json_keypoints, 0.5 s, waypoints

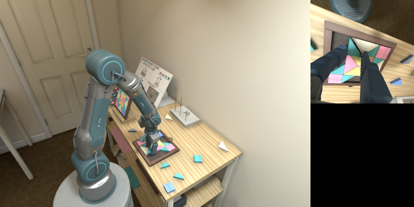R 377 -43 48, 7 18 -98, 37 91 19, 40. Base. Camera -205 -511 840, 68 49 -55, 58 -82 -1
{"arm": {"points": [368.6, -64.4, 166.1, 365.8, -70.5, 42.7, 387.9, -16.1, 53.9]}, "base": [0.0, 0.0, 0.000]}

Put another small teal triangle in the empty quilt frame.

{"arm": {"points": [370.8, -64.2, 150.6, 369.4, -66.7, 27.6, 389.3, -17.6, 38.3]}, "base": [-0.1, -0.1, 0.000]}
